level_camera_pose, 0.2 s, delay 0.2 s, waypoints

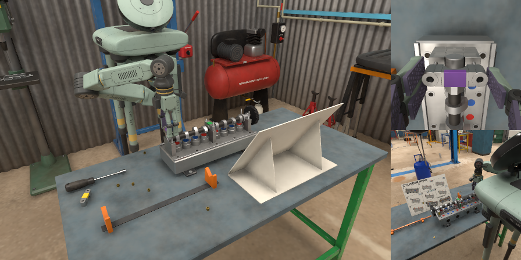R -121 470 904, 0 100 0, -50 0 86, 70. Base. Camera 652, -1 47 88, 100 3 0
R470617476500600500450500586070 B500500500

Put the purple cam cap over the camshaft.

R470620476500600499449500586066 B499500500
